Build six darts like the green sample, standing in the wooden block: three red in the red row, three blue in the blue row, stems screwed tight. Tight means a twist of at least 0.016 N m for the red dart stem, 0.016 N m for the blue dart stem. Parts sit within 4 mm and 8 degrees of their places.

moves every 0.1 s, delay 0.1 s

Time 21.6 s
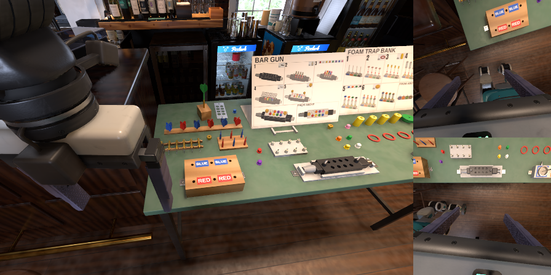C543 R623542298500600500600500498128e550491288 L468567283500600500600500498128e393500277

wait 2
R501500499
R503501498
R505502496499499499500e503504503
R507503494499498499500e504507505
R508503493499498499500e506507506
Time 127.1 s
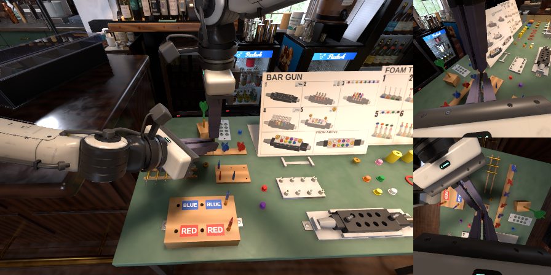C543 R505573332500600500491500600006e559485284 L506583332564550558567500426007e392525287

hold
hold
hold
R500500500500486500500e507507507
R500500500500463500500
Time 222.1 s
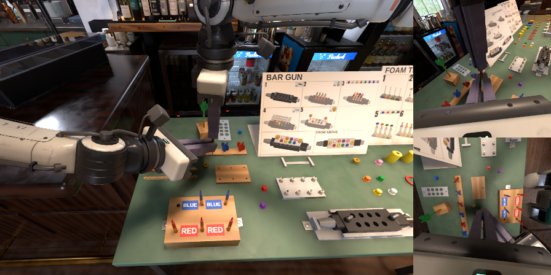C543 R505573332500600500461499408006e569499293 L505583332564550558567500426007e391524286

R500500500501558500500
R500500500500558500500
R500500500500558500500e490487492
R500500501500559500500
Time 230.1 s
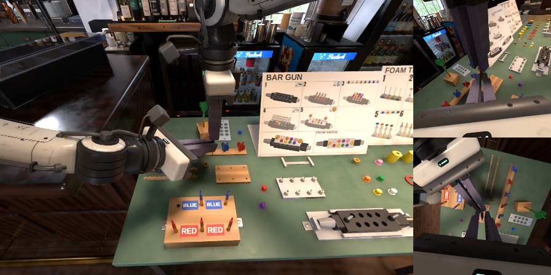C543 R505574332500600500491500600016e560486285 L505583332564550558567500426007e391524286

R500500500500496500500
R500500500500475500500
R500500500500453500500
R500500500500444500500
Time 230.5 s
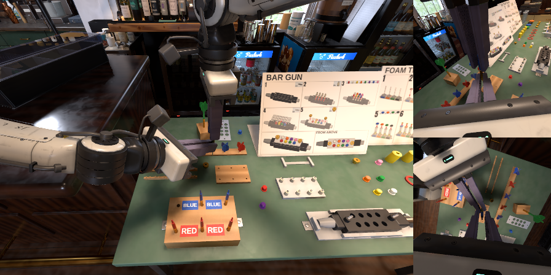C543 R505574332500600500465500594016e562489287 L505583332564550558567500426007e391524286

R500500500500442500500
R500500500500441500500
R500500500500442500500
R500500500500442501500e507510506
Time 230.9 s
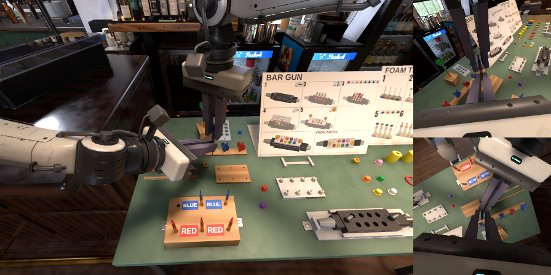C543 R505574332500600500405500532016e567495291 L505583332564550558567500426007e391524286

R500500500500441501500
R500500500500441500500
R500501500500442500500
R500501501500442500500
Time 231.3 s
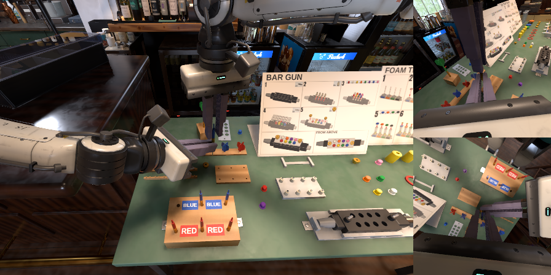C543 R505574332500600500416500446016e570500293 L505583332564550558567500426007e391524286

R500500500500442500500
R500500500500442500500e503509504
R500500500500441500500
R500500500500441500500
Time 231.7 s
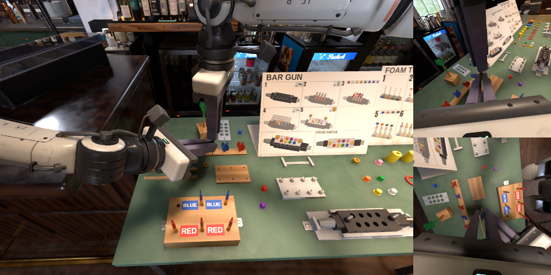C543 R505574332500600500489500401016e571505296 L505583332564550558567500426007e391524286

R500500500500442500500
R500500500500442500500
R500500499500441500500e500507503
R499500499500441500500
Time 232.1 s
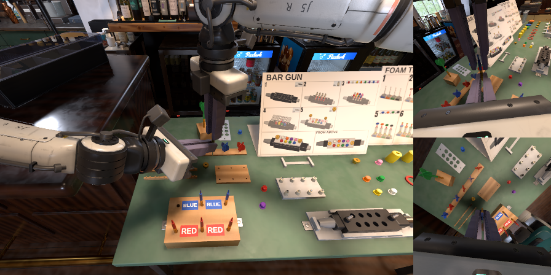C543 R505574332500600500571500430016e572509297 L505583332564550558567500426007e391524286

R500500500500442500500
R500501500500442499500
R500501500500442500500
R500500500500441500500e500505502
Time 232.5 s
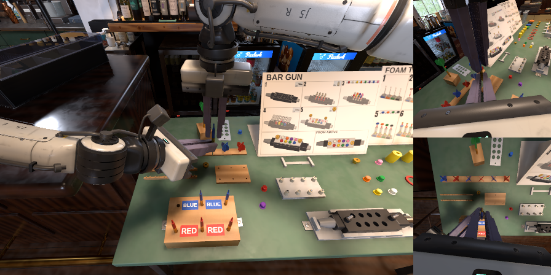C543 R505574332500600500599500511016e573514299 L505583332564550558567500426007e391524286

R500500500500445500484
R500500500500466500500
R500500500
hold
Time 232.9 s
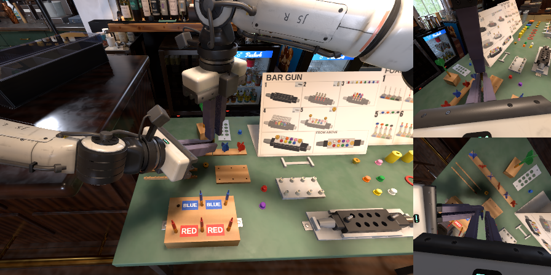C543 R505574332500600500573500568016e573515299 L505583332564550558567500426007e391524286

hold
hold
R500500500500504500500
R500500500500525500500
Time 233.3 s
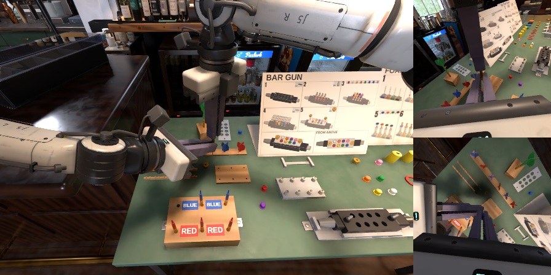C543 R505574332500600500574500568006e573515299 L505583332564550558567500426007e391524286

R500500500500547499500
R500500500500556499500
R500500500500558500500e499490497
R500500500501558500500
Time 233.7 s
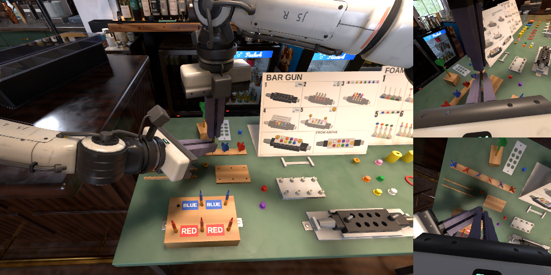C543 R505574332500600500600500505006e572512298 L505583332564550558567500426007e391524286

R500500500501558500500
R500500500500559500500
R500500500500559500500e498490496
R500500500500558500500
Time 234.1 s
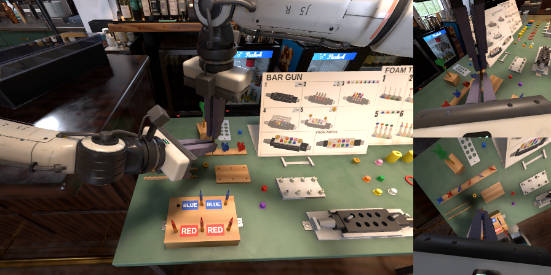C543 R505574332500600500566500425006e572508297 L505583332564550558567500426007e391524286

R500500500500558500500
R500500500500558500500
R500500500500558500500e497487495
R500500500500559500500
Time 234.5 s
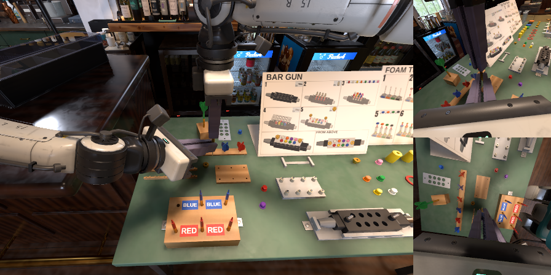C543 R505574332500600500494500400006e571505296 L505583332564550558567500426007e391524286

R500500500500559499500
R500500500500558499500
R500500500501558500500
R500500500501558500500e495485492
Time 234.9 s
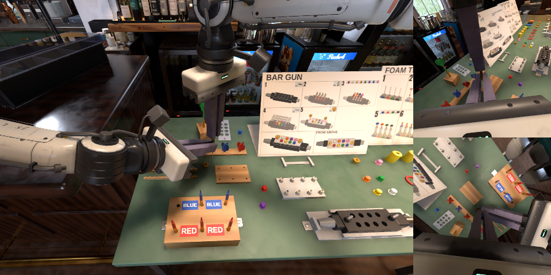C543 R505574332500600500412500452006e569499293 L505583332564550558567500426007e391524286

R500500500500558500500
R500500500500558500500
R500500500500558499500
R500500500500559499500
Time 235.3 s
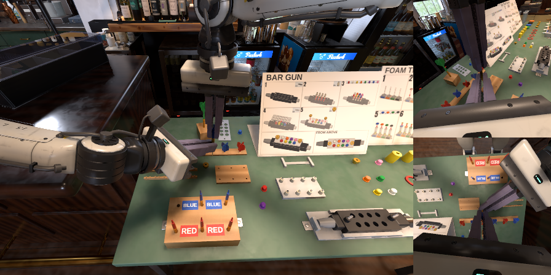C543 R505574332500600500407500538006e566493290 L505583332564550558567500426007e391524286

R500500500500559500500e489485490
R500500500500558500500
R500500500500558499500
R500500500500558499500
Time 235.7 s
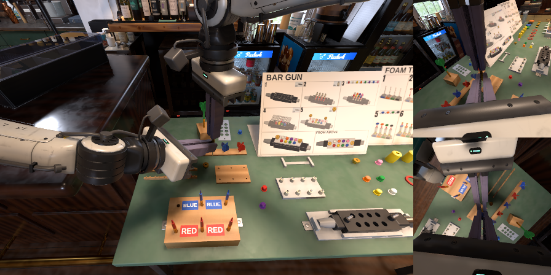C543 R505574332500600500472500596006e561487286 L505583332564550558567500426007e391524286

R500500500501554500510
R500500500501533500500
R500500500500511500500
hold
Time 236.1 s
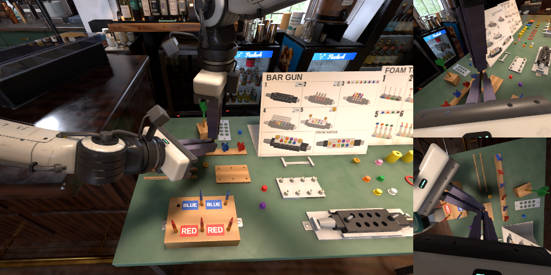C543 R505574332500600500534500594006e558484283 L505583332564550558567500426007e391524286

hold
hold
hold
hold
R500500500500476500500
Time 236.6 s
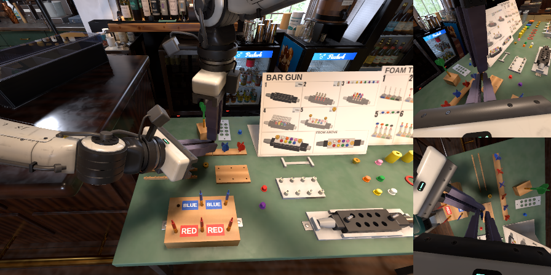C543 R505574332500600500534500594016e558484283 L505583332564550558567500426007e391524286

R500500500500451500500
R501500500500442500500
R501500500500442500500
R500500500500442500500
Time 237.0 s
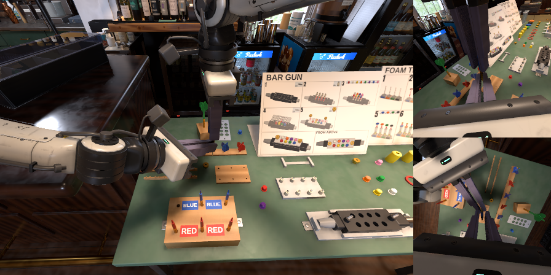C543 R505574332500600500465500594016e564490287 L505583332564550558567500426007e391524286

R499500500500442500500e507511507
R500500500500442500500
R500500500501441500500
R500500501500441500500
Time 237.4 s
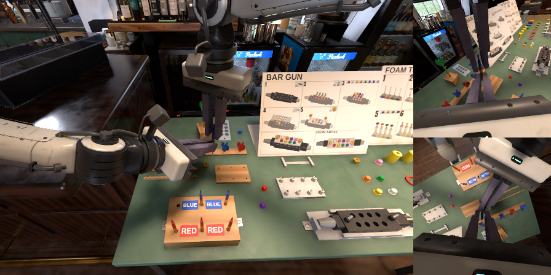C543 R505574332500600500405500532016e567495291 L505583332564550558567500426007e391524286

R500500500500442500500
R500501500500442500500e506511506
R500500500500442500500
R500500500500442500500
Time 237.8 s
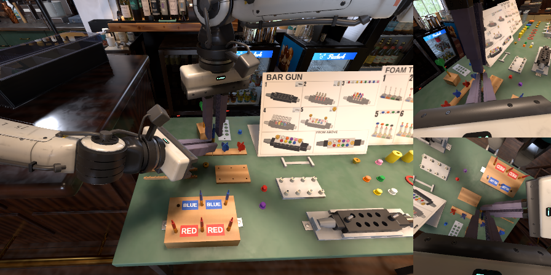C543 R505574332500600500416500446016e570501294 L505583332564550558567500426007e391524286

R500500500500442500500
R500500500500441500500e502509504
R500500500500441500500
R500500500500442500500
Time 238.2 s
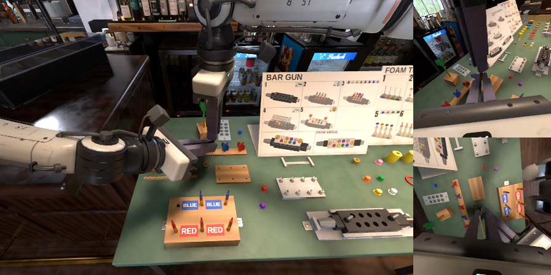C543 R505574332500600500490500400016e571505296 L505583332564550558567500426007e391524286

R500501500500442500500
R500501500500442500500
R500500499500442499500e500507503
R500500499500442499500
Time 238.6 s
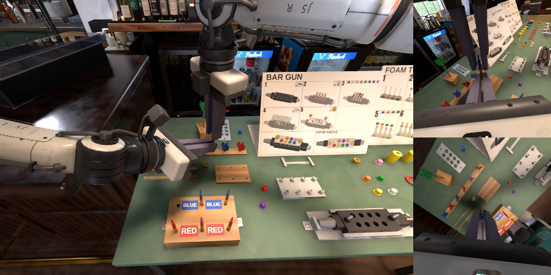C543 R505574332499600500563501422016e572509297 L505583332564550558567500426007e391523286

R499500500500441500500
R500500500500441500500
R500500501500442500500e499505502
R500500500500442499500
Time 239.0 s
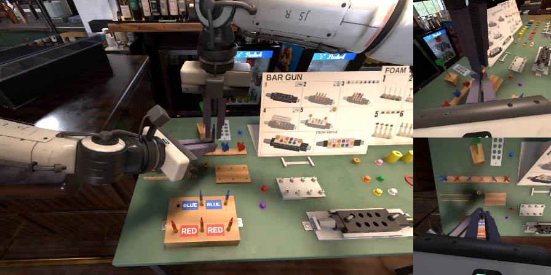C543 R505574332499600500600501501016e573513299 L505583332564550558567500426007e391524286

R500500500500446499484
R500500500500466500500
hold
hold
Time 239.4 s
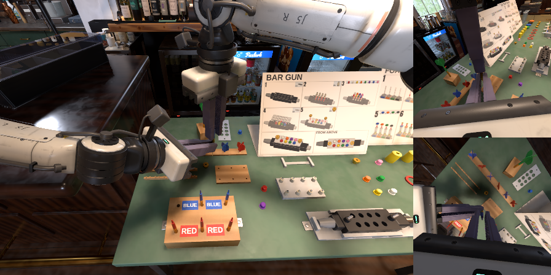C543 R505574332500600500573500568016e573515299 L505583332564550558567500426007e391524286

R500500500500500500500
hold
R500500500500504500500
R500500500500525500500
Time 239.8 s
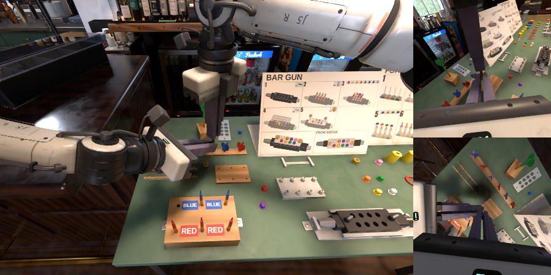C543 R505574332500600500574500568006e573515299 L505583332564550558567500426007e391524286

R500500500500547500500
R500500500500556500500e500491497
R500500500500558500500
R500500500500559500500
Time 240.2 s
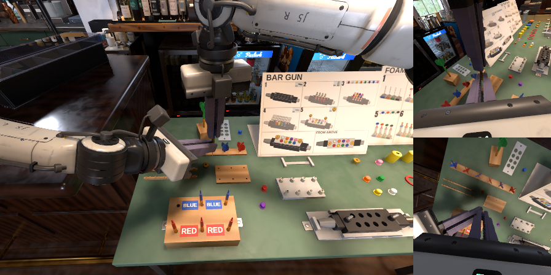C543 R505574332500600500600500505006e572512298 L505583332564550558567500426007e391524286

R500500500500559500500
R500500500500558500500e499489496
R500500500500558500500
R500500500501558500500
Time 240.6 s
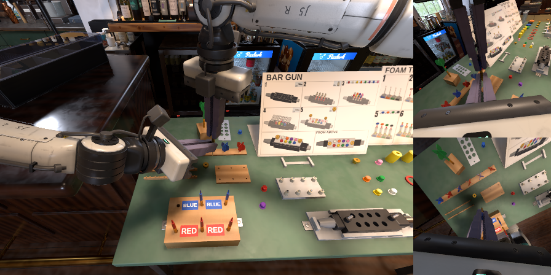C543 R505574332500600500566500425006e572508297 L505583332564550558567500426007e391524286

R500500500501558500500
R500500500500559500500
R500500500500559500500e497489495
R500500500500558500500
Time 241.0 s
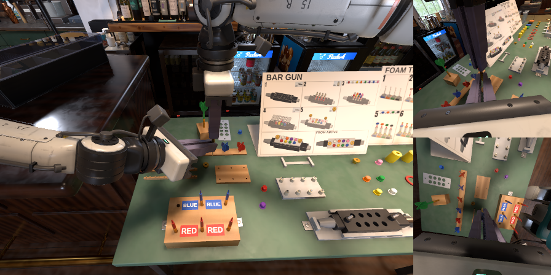C543 R505574332500600500483500401006e571504295 L505583332564550558567500426007e391524286

R500500500500558500500
R500500500500559500500
R500500500501555500500e495486494 L500500500500500500518
R500500500501534500500
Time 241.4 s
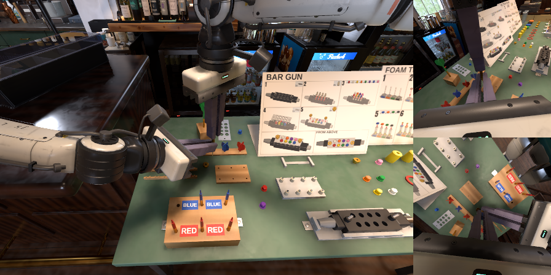C543 R505574332500600500413500451006e569499293 L505583332564550558567500426007e391524286

R500500500500512500500
hold
L500500500
L498499498
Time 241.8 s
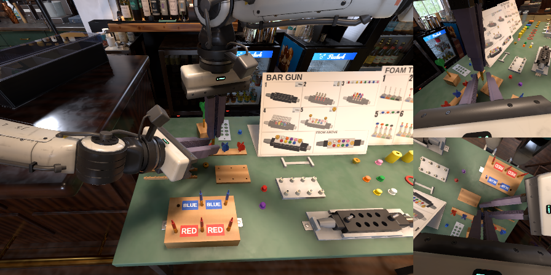C543 R505574332500600500405500470006e569498293 L505583332564550558567500426025e391524286

L496499496
L493499493
L490498492
L489497491
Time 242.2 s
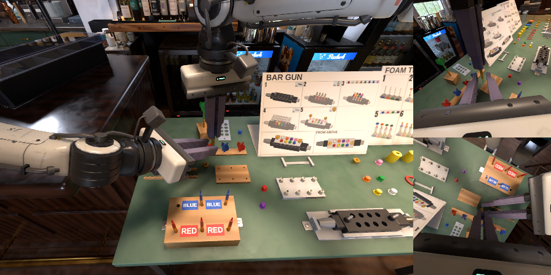C543 R505574332500600500405500469006e569498293 L503583329564550558567500426025e388524283

L491497492
L495499495
hold
hold
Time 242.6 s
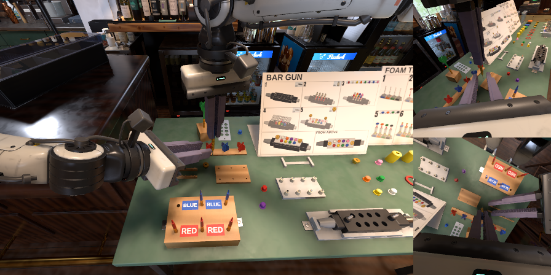C543 R505574332500600500405500469006e569498293 L500582327564550558567500426025e385524281

L496501502498498502511
L490502505496495504500e505483500
L483504509493490507500
R500500499 L476505512489486510500
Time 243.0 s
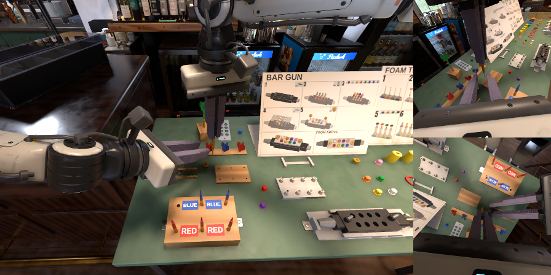C543 R505574332500600500405500469006e569498293 L496582328559555559571500430033e387517281

R500499494 L469506514485482512500
R500497486 L465507515482480513500
R501494474 L463507515481479512500
R501493463 L464506514480479511500
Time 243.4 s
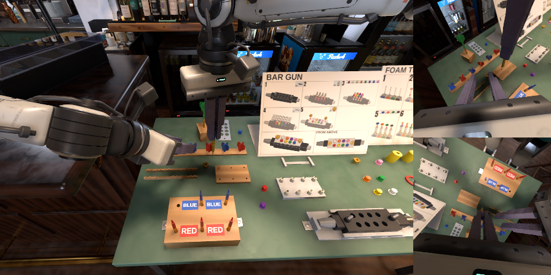C543 R505573327500600500405500469006e572496291 L482585335531577556588500452036e395503280

R499492456500497500500 L466507515479479509500
R496493455499494500500 L469509518478480507500
R488496463499486499500 L472512523478482505500
R478500474499477499500e484497502 L476515529479484503500e523513522
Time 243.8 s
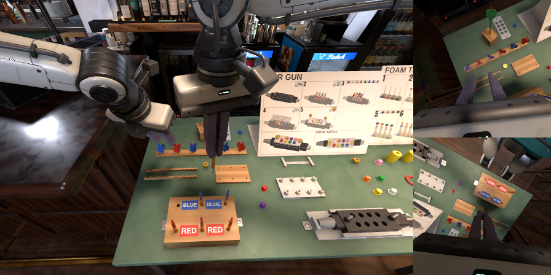C543 R504570309500600501407500462006e575491287 L468588343506594533598500481036e402502286

R468504485499467500500e473505509 L480518532480487502500
R462507494499461500500 L484519532483489501500
R464511498500463500500 L489521526488492501500
R469515499500470501500 L492522518492494500500
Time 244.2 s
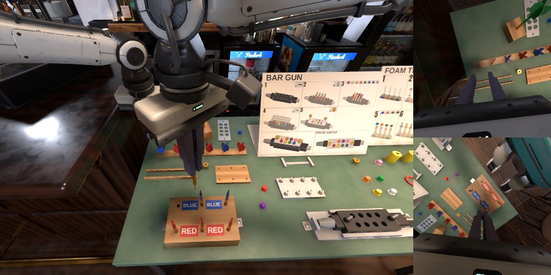C543 R490572303501600500438500422006e561495291 L460597355500600505600500499036e414513297

R479520499500479501500 L495520510
R488524500500488501500 L498517505500499501500
R495527500500494501500 L500510502
R499528500
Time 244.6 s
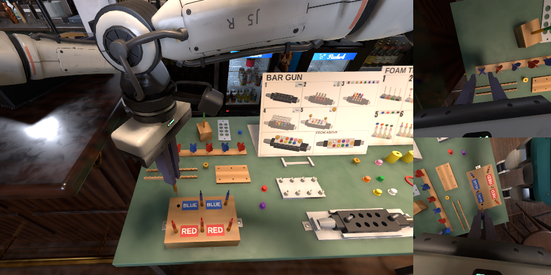C543 R482582303500600500462500407006e555502295 L458605359500600499600500503036e418519299

R500527500
R500525500
R500523500 L499500500
R500520500
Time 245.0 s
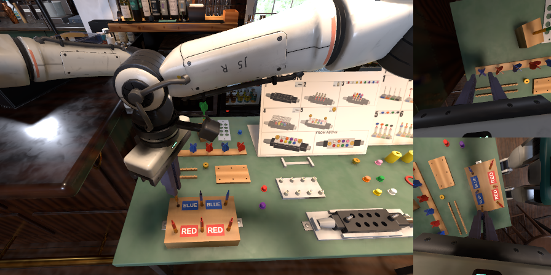C543 R482594303500600500463500407006e554507297 L458605359499600500600501503036e417518299

R500518499
R500515500
R500511500
R500507500
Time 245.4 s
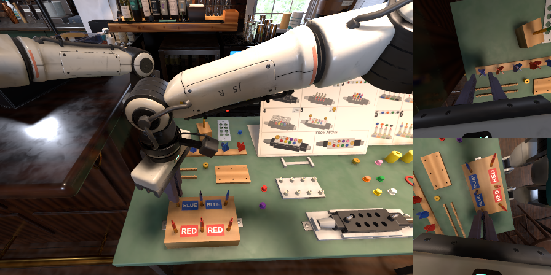C543 R482601303500600500463500407006e553511298 L458605359499600500600501503036e417518299

hold
hold
hold
L500502500
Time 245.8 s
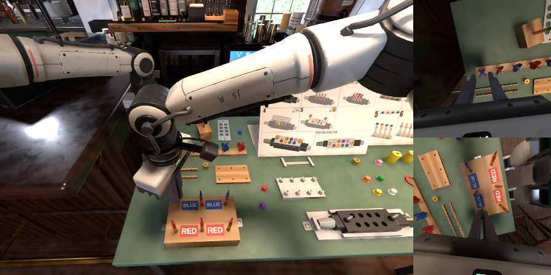C543 R482602303500600500463500407006e553511298 L458605359499600500600501503036e417518299

L500505500
L500509500
L500513499
L500516499
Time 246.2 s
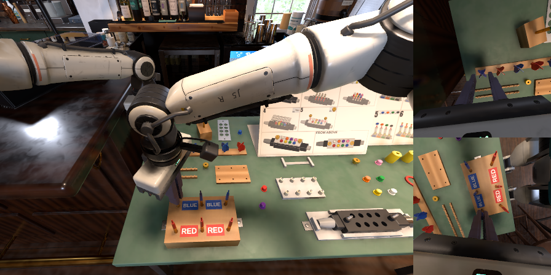C543 R482602303500600500463500407006e553511298 L458609359499600500600501503036e417520300

L500517500500500499500e502506502
Re498496498 L500516500
R500500500 L500514500
L499513500
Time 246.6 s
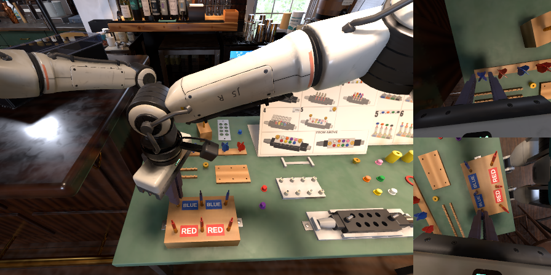C543 R482602303500600500463500407006e553510298 L458616359500600500600500503036e418523301

L500510501
L500505500
L500501500
hold
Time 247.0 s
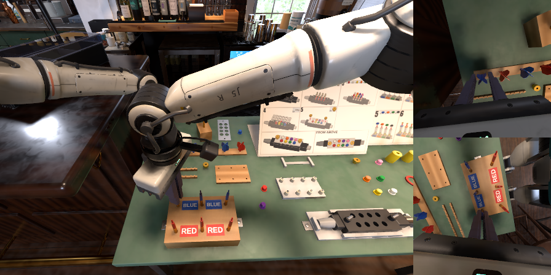C543 R482602303500600500463500407006e553510298 L458619359500600500600500503036e418525301

L500500500500500500464
hold
hold
hold
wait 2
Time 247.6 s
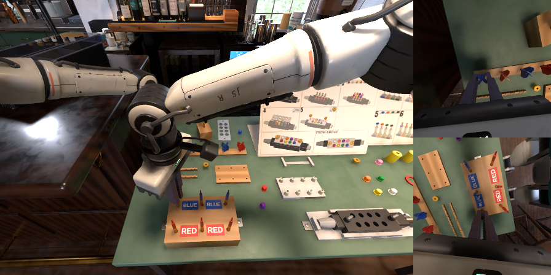C543 R482602303500600500463500407006e553510298 L458619359500600500600500503024e418525301

hold
hold
R500500500500500500514
hold
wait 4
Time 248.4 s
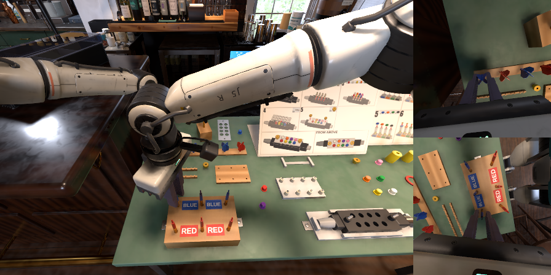C543 R482602303500600500463500407020e553510298 L458619359500600500600500503024e418525301

R500497500 L500498500
R500493500 L500496500
R500485500 L500491499
R500475500 L500485499
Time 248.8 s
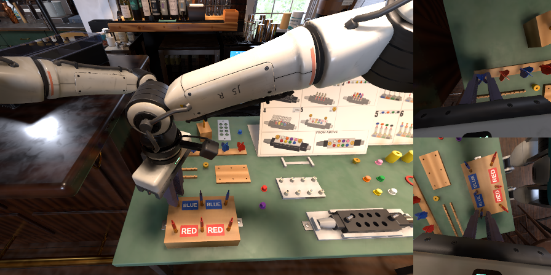C543 R482600303500600500463500407020e553508297 L458617359500600500600500503024e418524301

R502468502500498500500 L500479496
R506467503500494499500 L501475490
R512471506500486499500 L501472485e491479492
R519479510500476500500 L501471480e489477489
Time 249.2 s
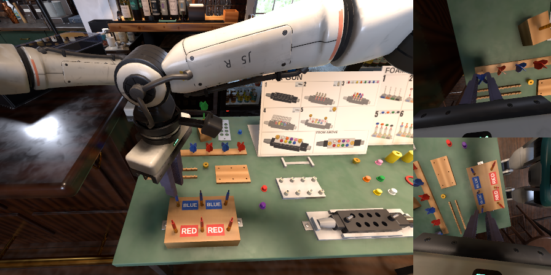C543 R483586304500600500470500405020e558503295 L458608356500600501600500503024e414517298

R527488515500467500500 L501471477e487479488
R533495518500460500500 L501472474e487480487
R535499520500457500500 L503472471
R536500520500456499500 L505471468
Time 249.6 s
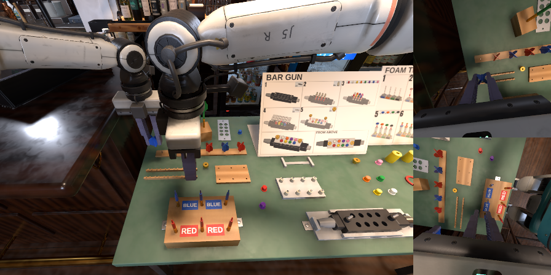C543 R496581311499600500522500402020e572507296 L459595345500600501600500503024e408507291

R536499520500456499500 L508470464
R535499520500455499500 L512470459e492478483
R535499520500455499500 L516473456e496478484
R535499520500456500500 L521478455e501481487
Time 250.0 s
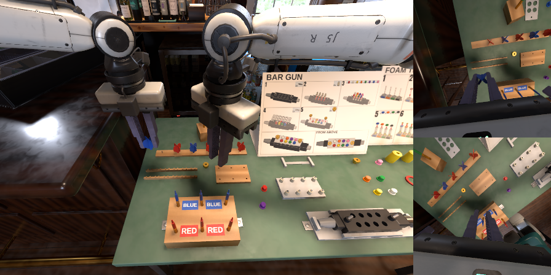C543 R512581320500600500579500438020e585513296 L463582329500600501600500503024e404498283

R530501522500459500516 L526486456e507484492
R522504525500464499500 L531493459e514486498
R508507528500473499500 L530500464e517489502
R493512533501483499500 L525506472e517493504
